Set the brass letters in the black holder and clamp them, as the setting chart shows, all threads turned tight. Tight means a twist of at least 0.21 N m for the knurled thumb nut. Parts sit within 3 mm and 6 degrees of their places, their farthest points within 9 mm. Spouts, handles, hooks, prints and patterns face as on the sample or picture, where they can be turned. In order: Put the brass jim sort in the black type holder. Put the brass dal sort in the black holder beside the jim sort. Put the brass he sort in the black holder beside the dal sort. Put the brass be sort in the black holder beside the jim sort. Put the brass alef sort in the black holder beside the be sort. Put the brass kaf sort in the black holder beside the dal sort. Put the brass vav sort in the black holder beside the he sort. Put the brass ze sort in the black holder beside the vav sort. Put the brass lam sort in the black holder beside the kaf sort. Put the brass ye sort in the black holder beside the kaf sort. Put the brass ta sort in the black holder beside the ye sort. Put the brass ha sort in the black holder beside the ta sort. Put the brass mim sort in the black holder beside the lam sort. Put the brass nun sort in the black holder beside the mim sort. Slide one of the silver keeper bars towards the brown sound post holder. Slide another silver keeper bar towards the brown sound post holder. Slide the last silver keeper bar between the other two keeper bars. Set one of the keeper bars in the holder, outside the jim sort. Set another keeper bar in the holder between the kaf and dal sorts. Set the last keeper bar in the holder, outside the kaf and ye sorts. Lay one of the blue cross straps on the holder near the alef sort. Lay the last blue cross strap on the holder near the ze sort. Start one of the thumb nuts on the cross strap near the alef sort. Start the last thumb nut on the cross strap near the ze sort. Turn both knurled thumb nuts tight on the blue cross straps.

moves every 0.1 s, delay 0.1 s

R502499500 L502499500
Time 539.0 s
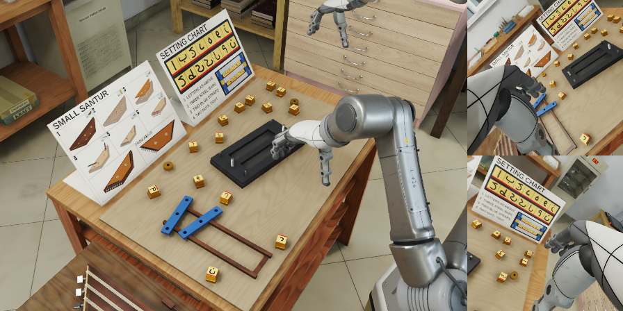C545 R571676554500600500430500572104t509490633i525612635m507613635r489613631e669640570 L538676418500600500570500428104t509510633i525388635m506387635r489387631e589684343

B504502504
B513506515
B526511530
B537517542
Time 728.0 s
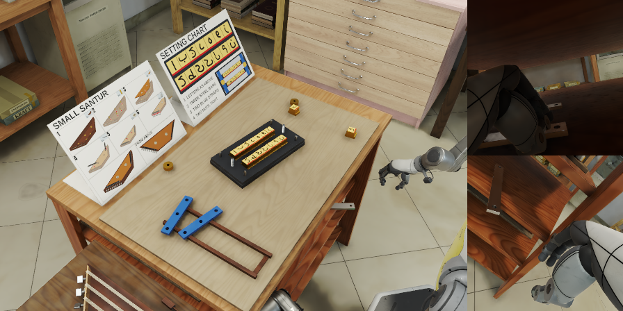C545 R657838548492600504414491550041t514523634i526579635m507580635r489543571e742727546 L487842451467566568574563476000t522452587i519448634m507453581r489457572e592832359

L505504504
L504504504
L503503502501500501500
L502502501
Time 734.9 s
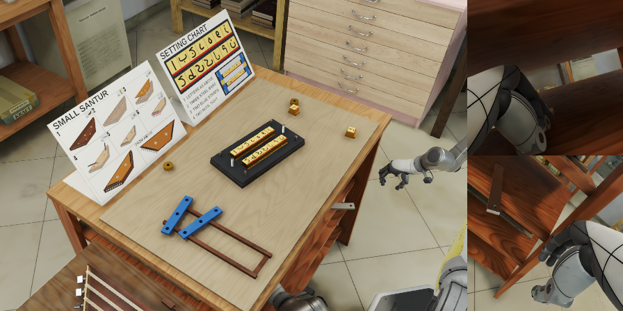C545 R657838548492600504414491550041t514523634i526579635m507580635r489543571e742727546 L516842450474567569567564463000t522452587i519449634m507453581r489457572e606834345

L467499491503493498500
L471500492502494498500
L476499493502494498500
L484499495
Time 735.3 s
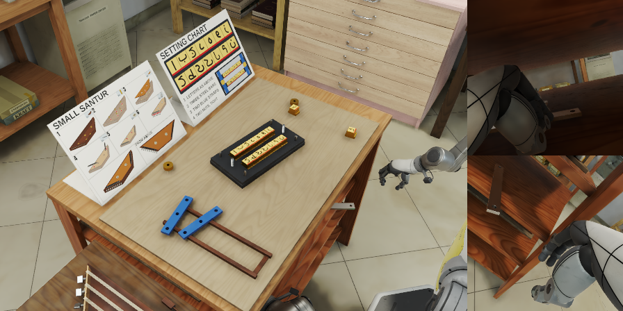C545 R657838548492600504414491550041t514523634i526579635m507580635r489543571e742727546 L503842447470566569572563472000t522452587i519449634m507453581r489457572e602834351

L491499497500498500500
L496500498
L499499499500499500500
hold
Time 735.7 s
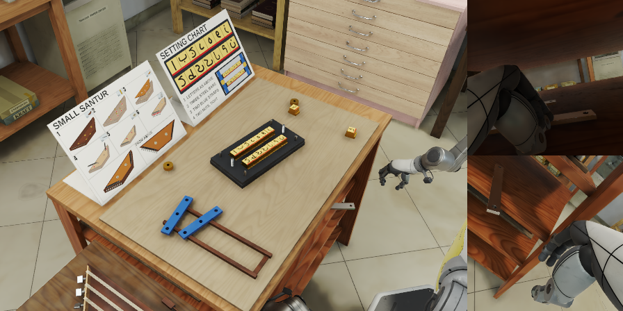C545 R657838548492600504414491550041t514523634i526579635m507580635r489543571e742727546 L499842446468566568574563474000t522452587i519449634m507453581r489457572e601834352

hold
L501500501
L501500503
L501500507500501501500
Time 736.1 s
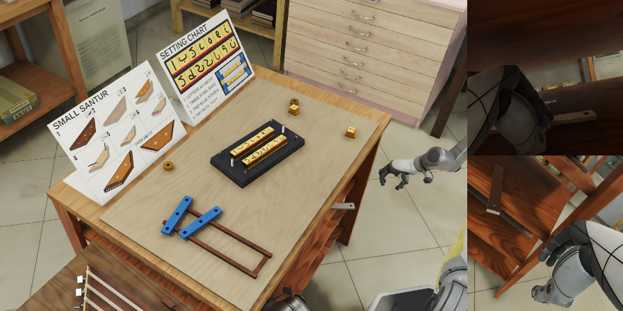C545 R657838548492600504414491550041t514523634i526579635m507580635r489543571e742727546 L499842446468566568574563474000t522452587i519449634m507453581r489457572e602834353

L500500511
L500500516500501500500
L501500519500502500500
L502500520
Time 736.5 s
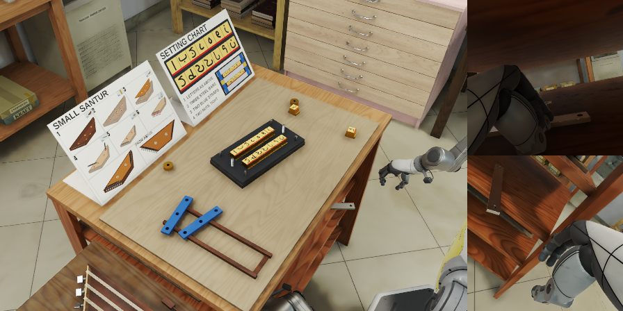C545 R657838548492600504414491550041t514523634i526579635m507580635r489543571e742727546 L499842453469566569573563473000t522452587i519449634m507453581r489457572e600835358

L501500520500502501500
L500499518
L501499514
L501499509500501500500
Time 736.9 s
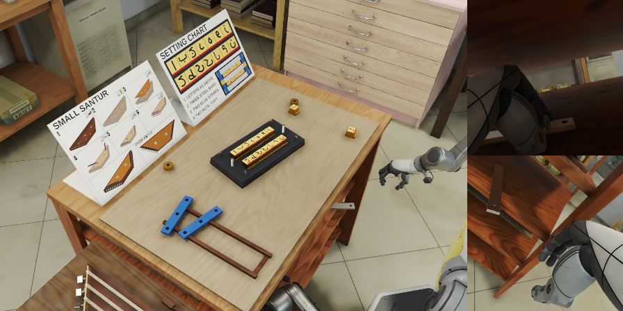C545 R657838548492600504414491550041t514523634i526579635m507580635r489543571e742727546 L500843461470566569572564471000t522452587i519449634m507453581r489457572e599835364

L500499504
hold
hold
hold
L503501502
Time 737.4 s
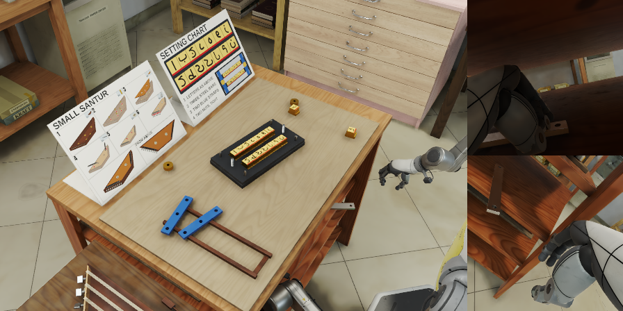C545 R657838548492600504414491550041t514523634i526579635m507580635r489543571e742727546 L500843463470566569571564471000t522452587i519449634m507453581r489457572e598834365

L506502505
L506503505
L503503503
L501503500
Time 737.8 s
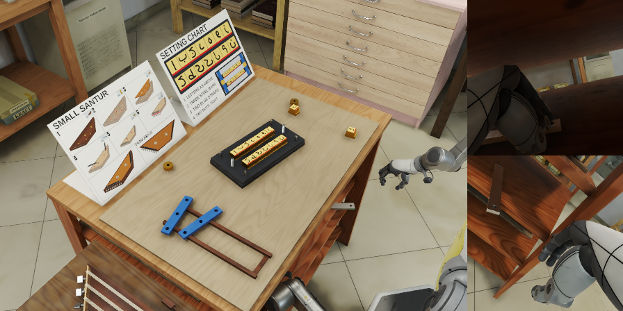C545 R657838548492600504414491550041t514523634i526579635m507580635r489543571e742727546 L502844465470566569571564471000t522452587i519449634m507453581r489457572e600835367

L500503499
L501503499
L500503500
L500504500
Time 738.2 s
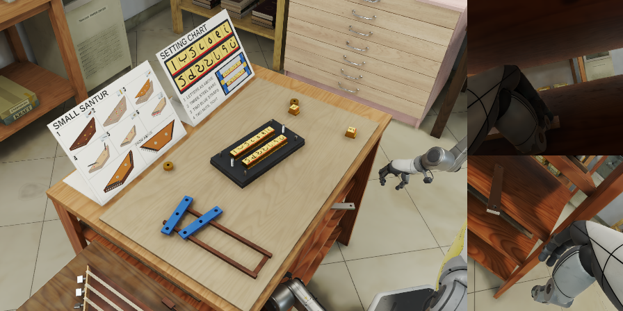C545 R657837548492600504414491550041t514523634i526579635m507580635r489543571e742727546 L502845465470565569571564471000t522452587i518448635m507453581r489457572e601835367

hold
L500504499
hold
Li500502499
L499504500
Li501503499
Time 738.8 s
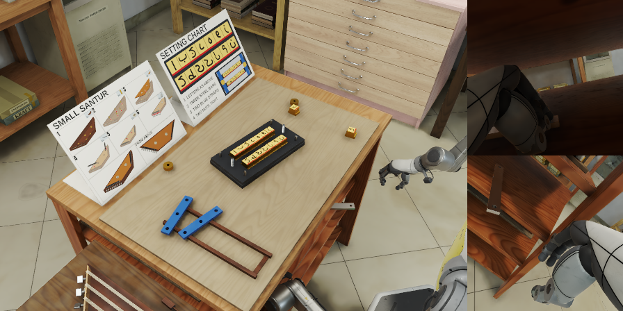C545 R658838548492600504414491550041t514523634i526579635m507580635r489543571e742727546 L502845465470565570571564471000t522452587i518447635m507453581r489457572e601835367

L501504501i501506498
L502504502499501499500
L505504506499502500500i500504499
L509504509499503500500
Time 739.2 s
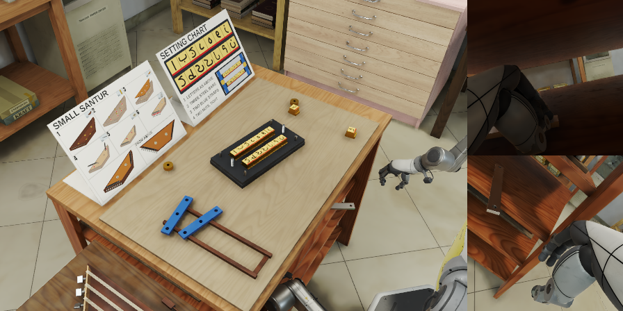C545 R657837548492600504414491550041t514523634i526579635m507580635r489543571e742727546 L503845466470565570570564470000t522452587i518445635m507453581r489457572e600835367

L513504512499505500500
L514503513499506500500
L514502514500505500500i501507498
L515498513500505500500i500501500
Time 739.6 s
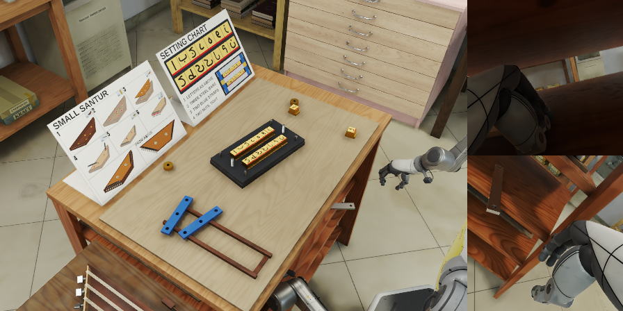C545 R657838548492600504414491550041t514523634i526579635m507580635r489543571e742727546 L508847470475566571568564465000t522452587i519449634m507453581r489457572e600835366

L519498512499506501500i500499500
L521499510499507501500
L525500508499507501500
L529499507499508502500
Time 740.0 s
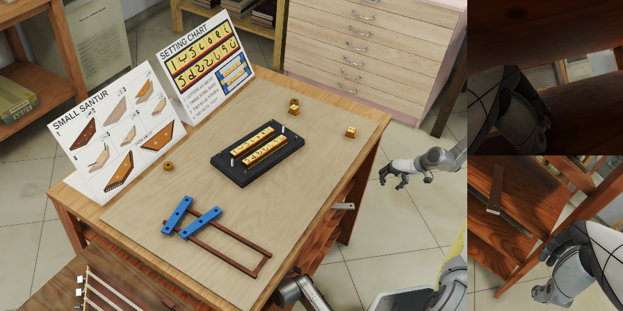C545 R657837548492600504414491550041t514523634i526579635m507580635r489543571e742727546 L516846476480567572564564458000t522452587i519449634m507453581r489457572e599835363

L530498505499508502500e498499485
L528498503499507502500e499499485
L525500499499505502500e502499487
L523499496499504502500e505500487
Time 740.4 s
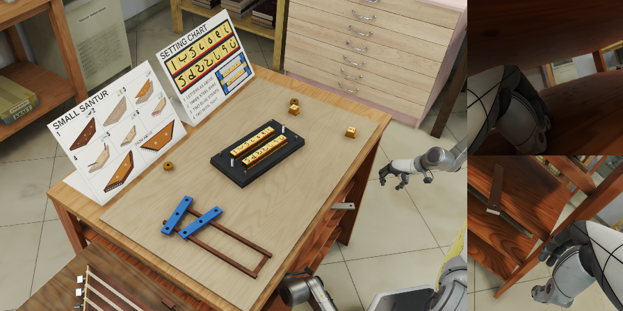C545 R657838548492600504414491550041t514523634i526579635m507580635r489543571e742727546 L529846478485568572557565450000t522452587i519449634m507453581r489457572e600835357

L521499495499504502500
L519500494499503502500
L519499493499503502500
L519499492499503502500
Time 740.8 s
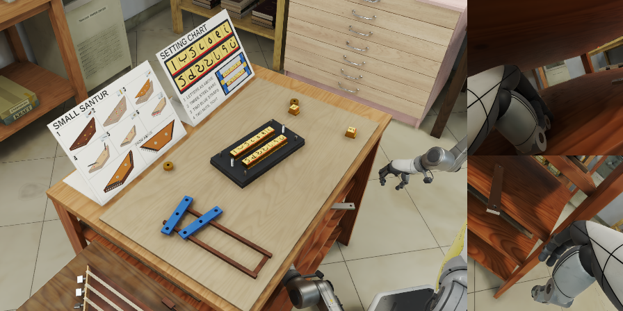C545 R657838548492600504414491550041t514523634i526579635m507580635r489543571e742727546 L538846475486569571553566447000t522452587i519449634m507453581r489457572e604835352

L519499493499503502500
L519499493499503501500
L519499493499502501500
L519498493499502502500
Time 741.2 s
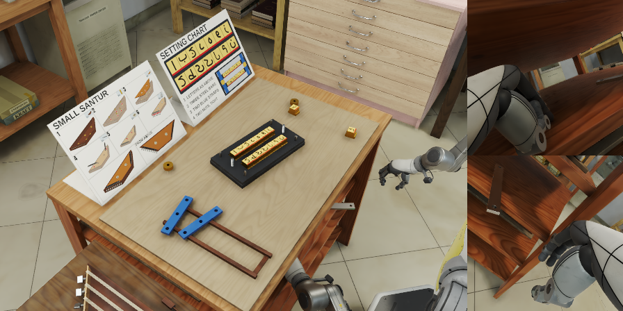C545 R657838548492600504414491550041t514523634i526579635m507580635r489543571e742727546 L546846472487570570549566443000t522452587i519449634m507453581r489457572e608835347

L519498494499503502500
L519499493499503502500
L519499493499503502500
L519499493499503502500
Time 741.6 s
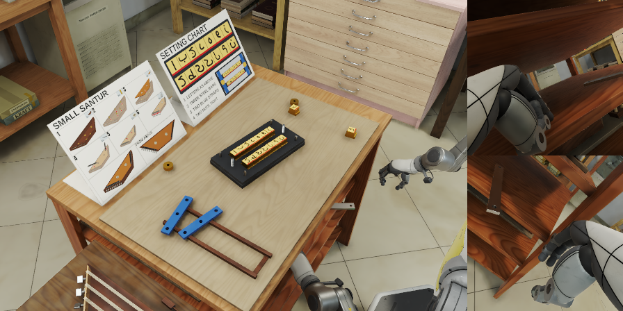C545 R657838548492600504414491550041t514523634i526579635m507580635r489543571e742727546 L555846470487571569545567440000t522452587i519449634m507453581r489457572e612835342

L519499493499503502500
L519499493
L519499493500503501500
L518498493499503502500
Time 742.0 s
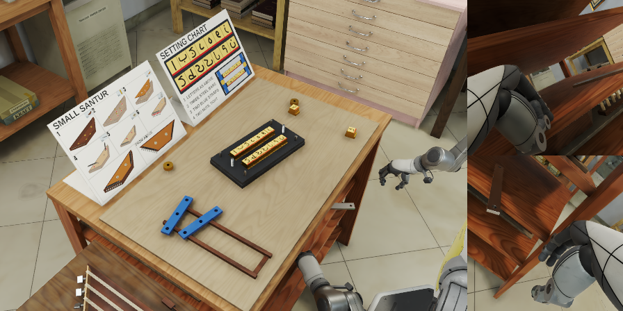C545 R657838548492600504414491550041t514523634i526579635m507580635r489543571e742727546 L563846467488571569541567438000t522452587i519449634m507453581r489457572e616834338

L516499494499502502500
L514499495500502501500
L510499497500502501500
L505500497
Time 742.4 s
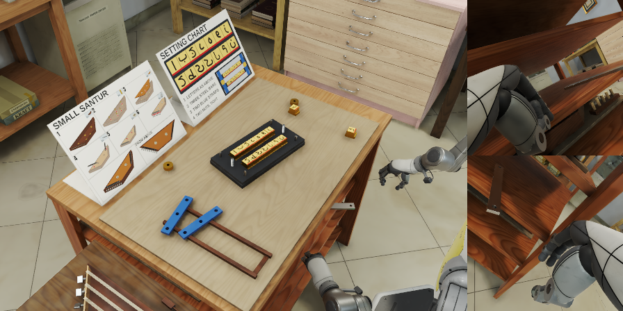C545 R657838548492600504414491550041t514523634i526579635m507580635r489543571e742727546 L570845465488572569537567436000t522452587i519449634m507453581r489457572e618833334

hold
L501499499
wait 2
L500498500
L499495499
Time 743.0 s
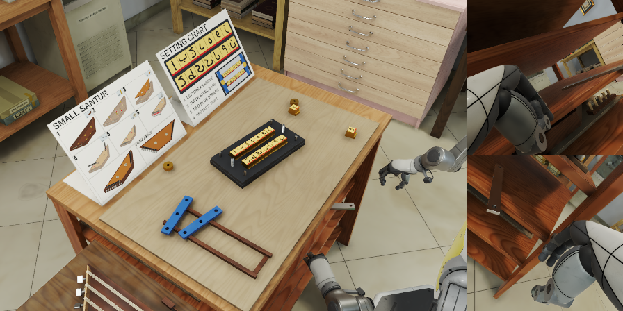C545 R657838548492600504414491550041t514523634i526579635m507580635r489543571e742727546 L571845464488572568536567436000t522452587i519449634m507453581r489457572e618833334

L498492498500499500500
L497490497501498499500
L493491495501496498500
L487492493501494498500
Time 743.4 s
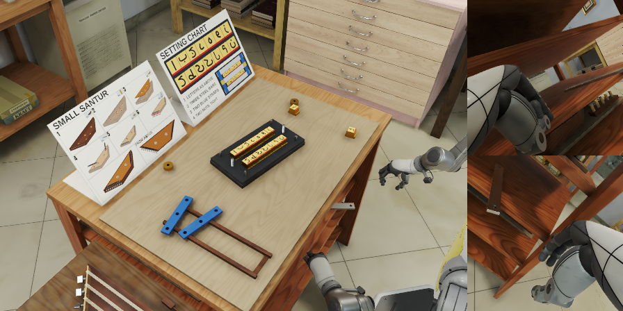C545 R657838548492600504414491550041t514523634i526579635m507580635r489543571e742727546 L569842463488572569538567437000t522452587i519449634m507453581r489457572e619833334

L481495492502493498500
L477499490502492497500
L476501489502491497500
L475500489502490497500
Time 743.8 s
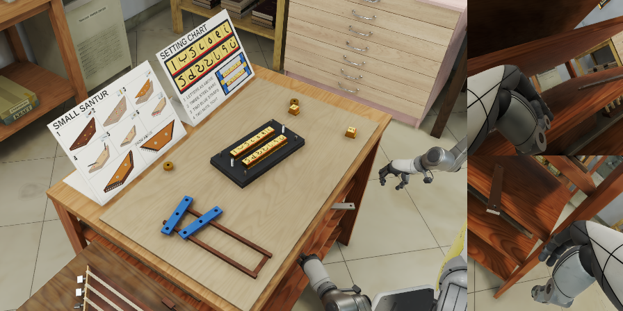C545 R657838548492600504414491550041t514523634i526579635m507580635r489543571e742727546 L561841460483571569548567443000t522452587i519449634m507453581r489457572e623834336

L475500489502490497500
L475500489503490497500
L475500489503490497500
L475500489503490497500
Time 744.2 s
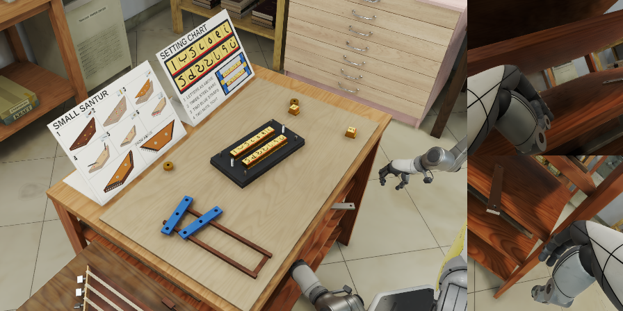C545 R657838548492600504414491550041t514523634i526579635m507580635r489543571e742727546 L549841455477569569559566453000t522452587i519449634m507453581r489457572e627836341

L478500491502491498500
L483500493502493499500
L489499495501495499500
L494499497
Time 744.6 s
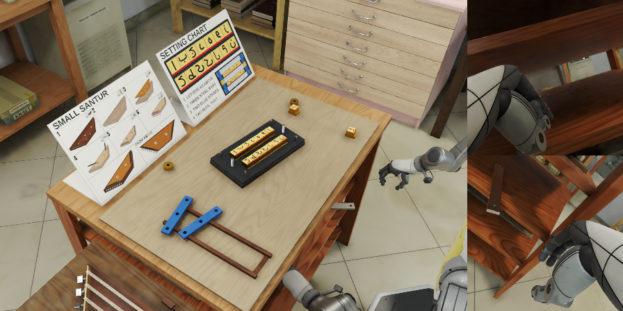C545 R657838548492600504414491550041t514523634i526579635m507580635r489543571e742727546 L540841452472568568566565462000t522452587i519449634m507453581r489457572e630837347

L497499498
hold
hold
hold
L498500500
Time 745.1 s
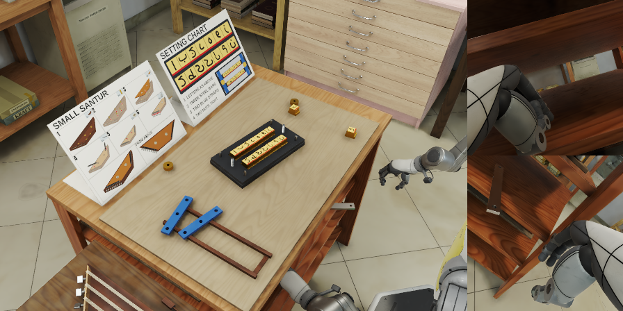C545 R657838548492600504414491550041t514523634i526579635m507580635r489543571e742727546 L539841451471568567566565463000t522452587i519449634m507453581r489457572e630837347

L495500500501499500500
L488499502
L482499504500499500500
L476500504
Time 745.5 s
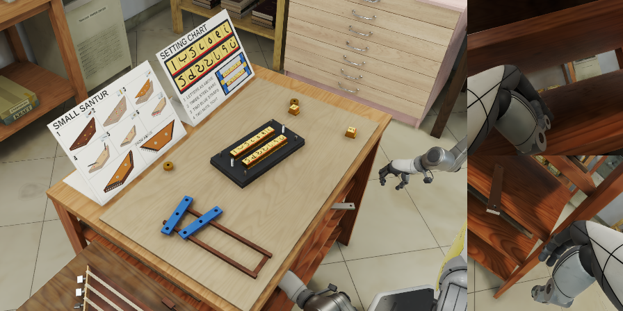C545 R657838548492600504414491550041t514523634i526579635m507580635r489543571e742727546 L533841453470568567567565464000t522452587i519449634m507453581r489457572e626838349

L473500504500499500500
L471500505500498500500
L471500506
L471500506
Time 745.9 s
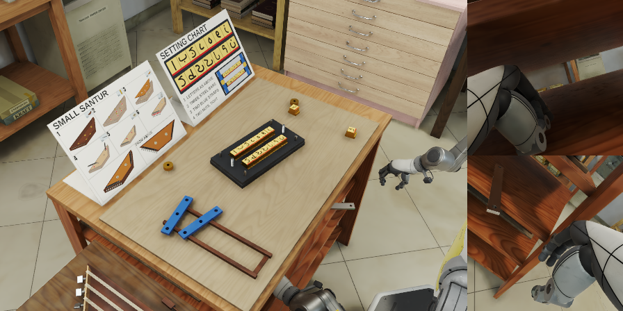C545 R657838548492600504414491550041t514523634i526579635m507580635r489543571e742727546 L522842455469568567568565465000t522452587i519449634m507453581r489457572e616837353

L471500506500498500500
L472500505
L473499505
L475499504500499500500
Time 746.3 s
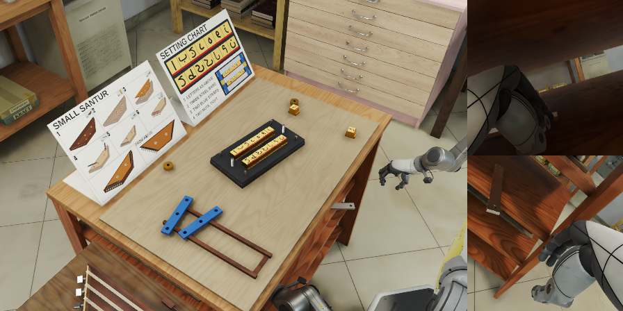C545 R657838548492600504414491550041t514523634i526579635m507580635r489543571e742727546 L509842458468568566568565466000t522452587i519449634m507453581r489457572e605836358

L479499504500498500500
L486499503
L493500501
L497499500
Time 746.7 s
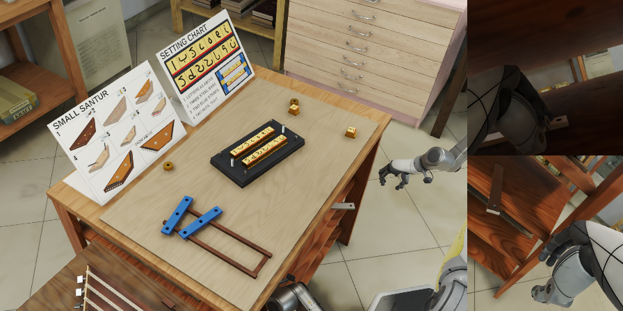C545 R657838548492600504414491550041t514523634i526579635m507580635r489543571e742727546 L503842460467568566569565467000t522452587i519449634m507453581r489457572e601835361

hold
hold
hold
L501501504500500501500
L501501509
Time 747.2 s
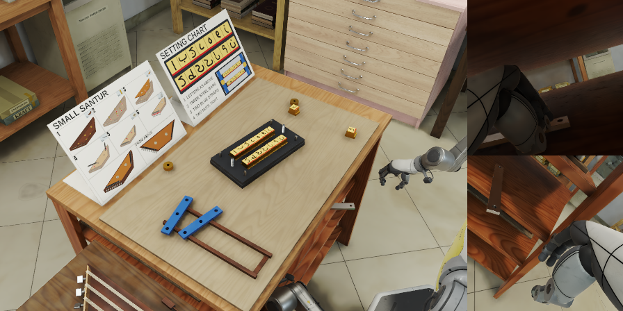C545 R657838548492600504414491550041t514523634i526579635m507580635r489543571e742727546 L502842460467568566569565467000t522452587i519449634m507453581r489457572e601835362

L501501511500500501500
L501502510500500502500
L500503506
L500502501
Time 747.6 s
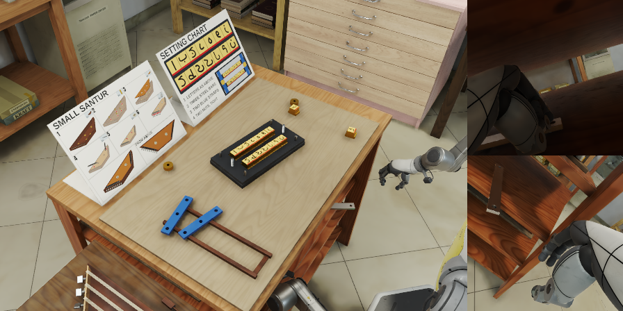C545 R657838548492600504414491550041t514523634i526579635m507580635r489543571e742727546 L503844465466567566567566467000t522452587i519449634m507453581r489457572e602835367

L500503499
L500503499
L500503499
L500503499i499497501
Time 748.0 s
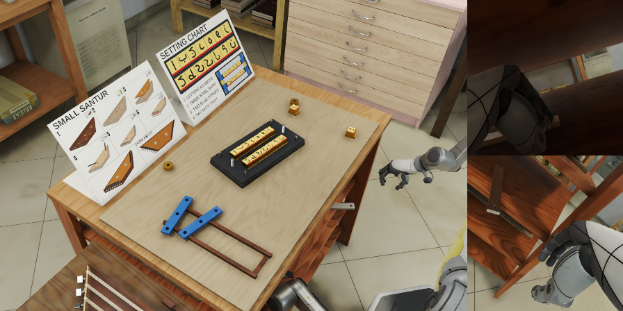C545 R657837548492600504414491550041t514523634i526579635m507580635r489543571e742727546 L502845464465567566567567467000t522452587i519449634m507453581r489457572e602835367

L500503500
Li499497501
hold
hold
L501501500
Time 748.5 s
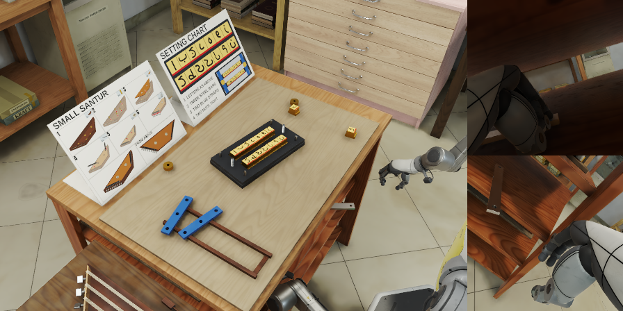C545 R657838548492600504414491550041t514523634i526579635m507580635r489543571e742727546 L503845464465567566567567467000t522452587i518445635m507453581r489457572e602835367

L503501500i500501500
L504501501
L504501502
L504501502i501507498
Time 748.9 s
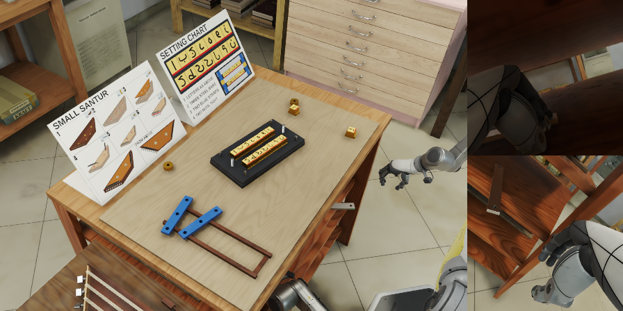C545 R657838548492600504414491550041t514523634i526579635m507580635r489543571e742727546 L504846465465567566567567467000t522452587i518443636m507453581r489457572e603836367

L504501501i501508497
L503501500i502509497
hold
Li501506498
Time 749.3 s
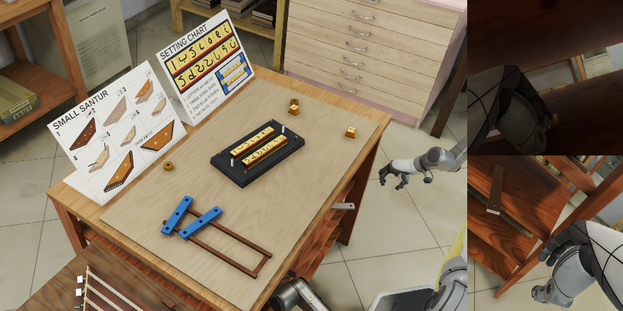C545 R657837548492600504414491550041t514523634i526579635m507580635r489543571e742727546 L505845465465567566567567467000t522452587i519447635m507453581r489457572e604836368

Li501506498
L501502499i501506497
L502502500i501507497
L503503501500501499500
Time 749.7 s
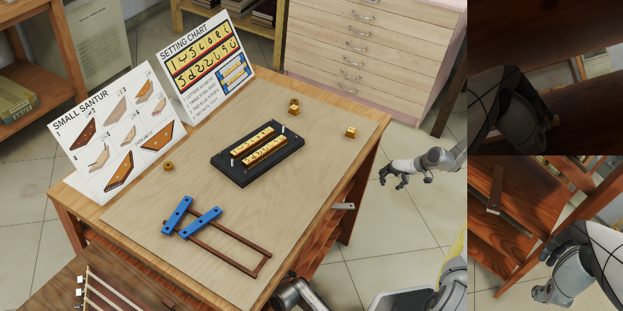C545 R657838548492600504414491550041t514523634i526579635m507580635r489543571e742727546 L505845465465567566567567467000t522452587i519448634m507453581r489457572e604836368

L506503503499502500500i500503499
L509503505499503500500i500504498
L511503506499503500500i501506498
L512502507499503500500
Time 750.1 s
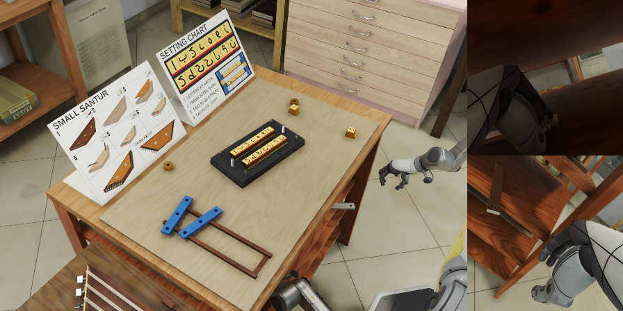C545 R657837548492600504414491550041t514523634i526579635m507580635r489543571e742727546 L508845467467567566565567464000t522452587i518446635m507453581r489457572e604836366

L513502508499504500500
L512502508500504500500i502511495
L512503507500504500500i502512495
L513503507499504500500i502512495
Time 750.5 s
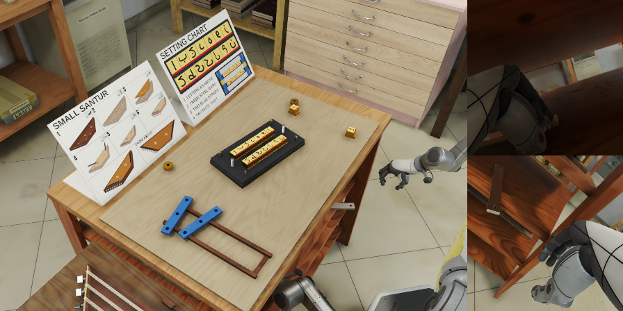C545 R657837548492600504414491550041t514523634i526579635m507580635r489543571e742727546 L513845470470567567563567461000t522452587i519450634m507453581r489457572e604836365

L512503507499504500500i502510496
L512503508499504500500i502511495
L513504508499504500500
L513504508499504501500i502510495
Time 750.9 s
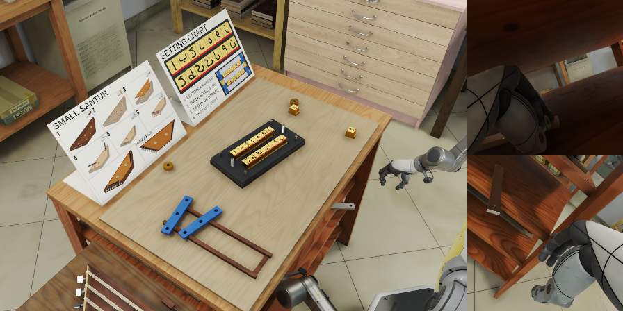C545 R657837548492600504414491550041t514523634i526579635m507580635r489543571e742727546 L518845474473568568559568456000t522452587i519452633m507453581r489457572e603836364

L512504507499504500500
L511504507499503500500
L509505505500502500500
L506505503500502500500
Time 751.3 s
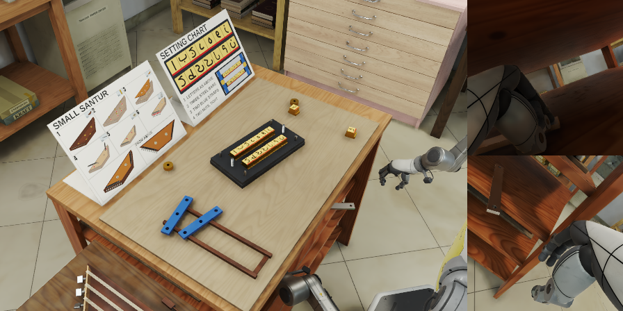C545 R657837548492600504414491550041t514523634i526579635m507580635r489543571e742727546 L522845476475568569557568454000t522452587i519453632m507453581r489457572e603836363

hold
hold
hold
hold
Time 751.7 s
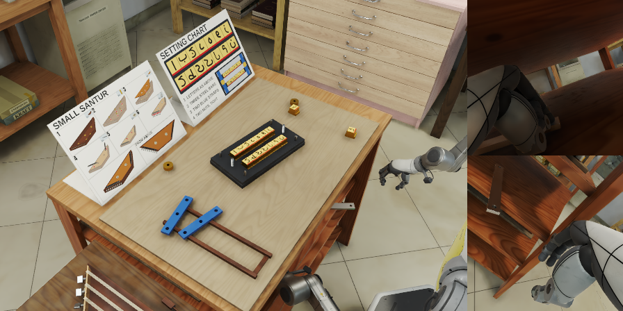C545 R658837548492600504414491550041t514523634i526579635m507580635r489543571e742727546 L522845477476568569556568453000t522452587i520455632m507453581r489457572e602835363

L502505499
L504505499
L508505498499501500500
L512505497498502500500
L515504496498502500500
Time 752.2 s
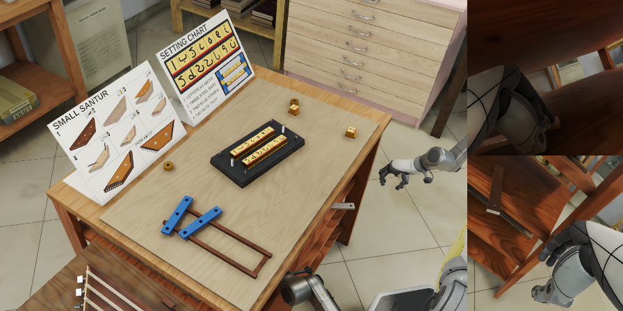C545 R657838548492600504414491550041t514523634i526579635m507580635r489543571e742727546 L524845476476568569556568452000t522452587i519452633m507453581r489457572e603836361

L517504495499503501500
L519504495499503501500
L519504495499503500500
L519504495499503500500
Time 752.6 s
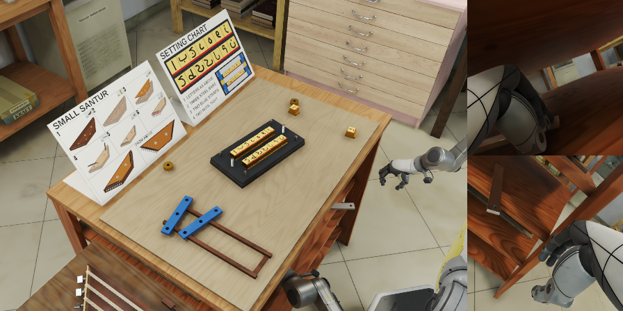C545 R657837548492600504414491550041t514523634i526579635m507580635r489543571e742727546 L531845474478569569553568449000t522452587i519452633m507453581r489457572e606836356

L519504494499503500500
L519504494499503500500
L519504495498503501500
L519504495498503501500
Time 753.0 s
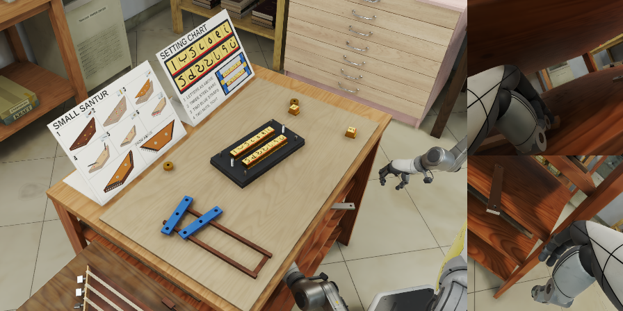C545 R658837548492600504414491550041t514523634i526579635m507580635r489543571e742727546 L539845472480569569550568447000t522452587i519452633m507453581r489457572e609836351

L519504494499503500500
L518504494499503500500
L518504495499503501500
L519504495499503501500
